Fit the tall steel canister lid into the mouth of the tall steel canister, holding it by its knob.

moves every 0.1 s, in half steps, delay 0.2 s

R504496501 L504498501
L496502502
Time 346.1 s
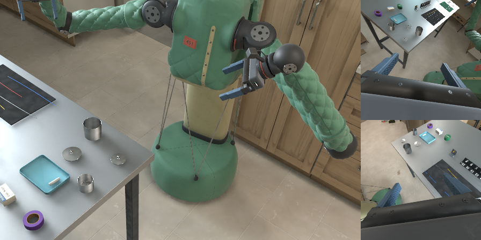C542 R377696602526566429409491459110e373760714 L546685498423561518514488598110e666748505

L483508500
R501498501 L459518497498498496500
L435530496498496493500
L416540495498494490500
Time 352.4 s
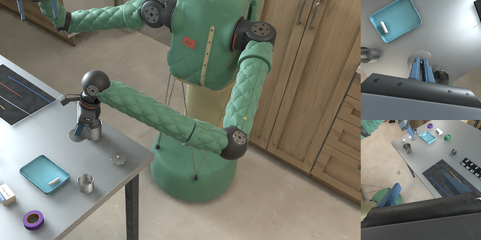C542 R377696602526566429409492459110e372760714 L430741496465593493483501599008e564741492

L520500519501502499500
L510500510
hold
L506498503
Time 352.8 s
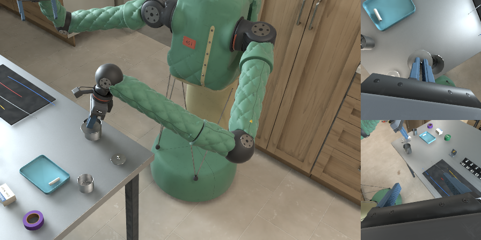C542 R377696602526566429409492459110e372760715 L438741503465594494486500599008e570744491

hold
hold
hold
hold
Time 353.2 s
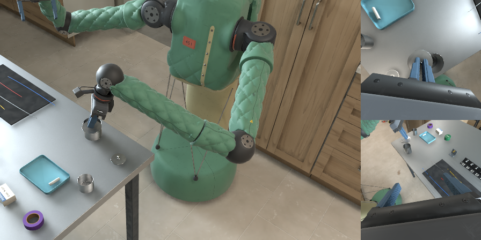C542 R377696602526566429409492459110e372760715 L438741504465594495486500599008e570744491

hold
hold
L500498503
hold
L501496501
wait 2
L502498513496500502500
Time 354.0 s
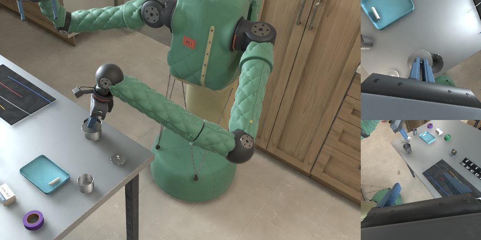C542 R377696602526566429409492459110e372760715 L438741504465594495486500599008e570744491

L498500526492500500500
L497502535490500499500
L497504538489500497500
L497508535489500497500
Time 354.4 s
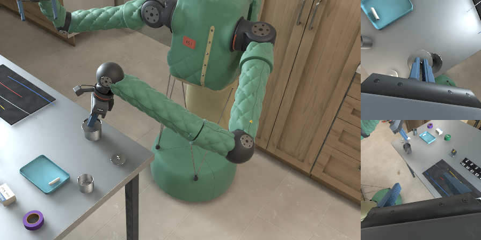C542 R377696602526566429409492459110e372760715 L438742506465593492486503599008e569744491

L498510528490500499500
L499510518
L502510510
L503504508
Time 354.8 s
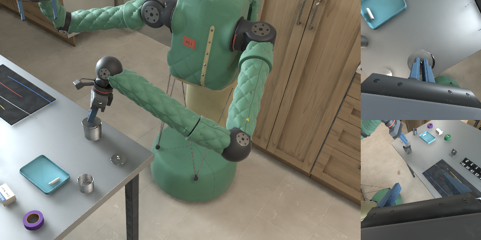C542 R377696602526566429409492459110e372760715 L436744513466593485486511598008e566743491

L503500508
L502498510
L500498508
L502498504507500501500
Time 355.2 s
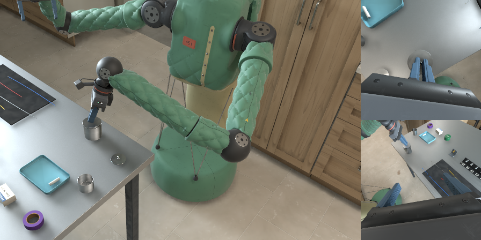C542 R377696602526566429409492459110e372760715 L436746515466593485486511598008e566744492

L503500500511500503500
L504504498514500502500
L504506498514500502500
L501504499
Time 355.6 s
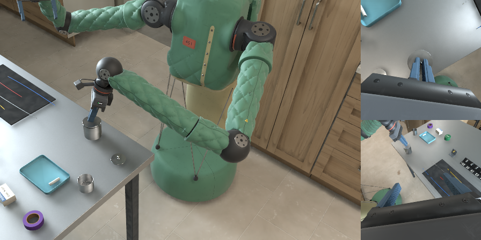C542 R377696602526566429409492459110e372760715 L436746516466593488486507599008e566745492

L501502499504500501500
L501502501
hold
hold
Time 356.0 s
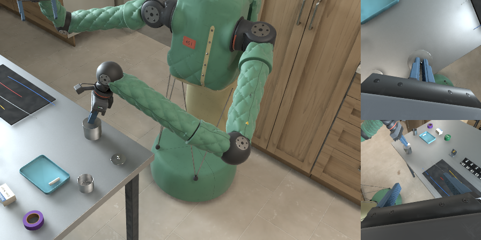C542 R377696602526566429409492459110e372760715 L436747515465593495486500599008e567748493

L501500501500500500512
L501498501500500500518
hold
L504492501500500500506
L509478503
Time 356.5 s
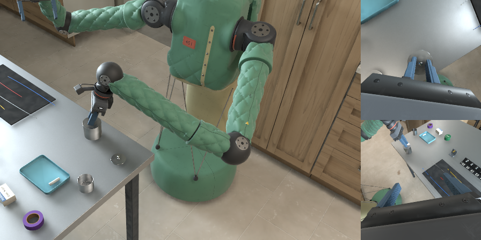C542 R377696602526566429409492459110e372760715 L436747515465593495486500599026e567748493

L514460502500500500522
L528432505
L543412507500500500521e519430480
L555406508e531422477
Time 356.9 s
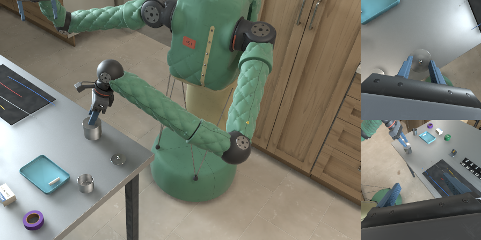C542 R377696602526566429409492459110e372760715 L437744515465593495486500599053e567746492

L555418508500500500506e536428479
L545440507e527450487
L531458505
L517480502
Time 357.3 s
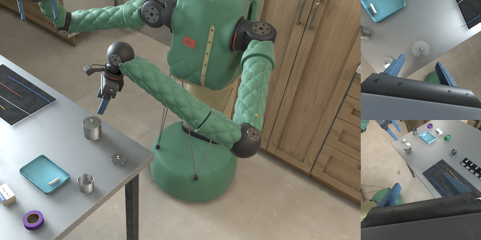C542 R378696602526566429409492459110e372760714 L447727517465593495486500599080e574732488

L508488500
hold
hold
hold
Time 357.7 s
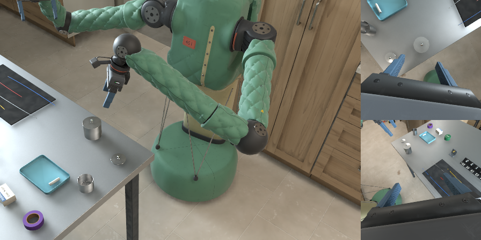C542 R377696602526566429409492459110e372760715 L451721517465593495486500599080e577727486

hold
hold
hold
L503496503
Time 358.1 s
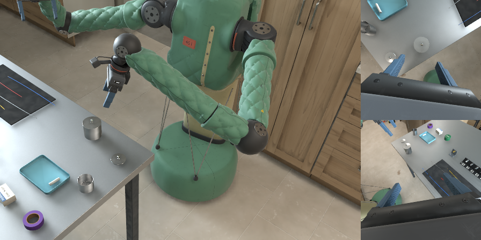C542 R377696602526566429409492459110e372760714 L451721517465594495486500599080e577727486

hold
hold
hold
hold
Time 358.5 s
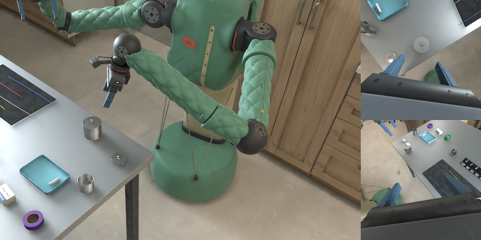C542 R377696602526566429409492459110e372760715 L451721517465594495486500599080e577727486

done
